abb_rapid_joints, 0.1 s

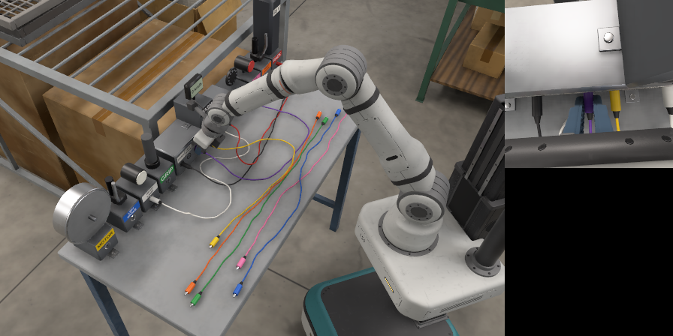R joints 42 35 96 -7 24 12, 543 -446 888, 28 -31 -91, -74 -67 0, 12. Torso joints 431. Base. Camera 711 588 1956, -21 -63 -75, -95 31 0
MoveAbsJ [41.8,35.2,96.1,-6.9,24.3,12.0], vmax, fine, tool0;
g_MoveTo 12.1;
Set_torso [431.3];
Set_base [0.0,0.0,0.0];

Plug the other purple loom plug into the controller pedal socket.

MoveAbsJ [41.8,35.0,96.2,-6.8,24.3,11.9], vmax, fine, tool0;
g_MoveTo 22.1;
Set_base [0.1,0.0,0.0];
